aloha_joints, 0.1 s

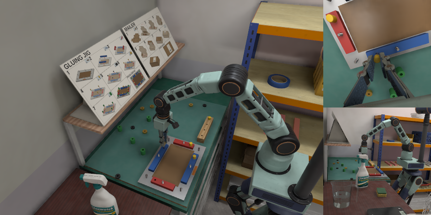R joints -19 37 -21 94 16 52 -5, 559 38 95, 1 0 -100, 6 100 0, 16. Torso joints 367. Base. Camera 186 829 1010, 34 -71 -62, -91 -41 -3
[-0.339, 0.639, -0.372, 1.637, 0.280, 0.912, -0.080, 0.12, 0.367, 0.000, 0.000, 0.000]

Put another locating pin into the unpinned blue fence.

[-0.333, 0.658, -0.364, 1.643, 0.288, 0.887, -0.085, 0.00, 0.367, 0.000, 0.000, 0.000]
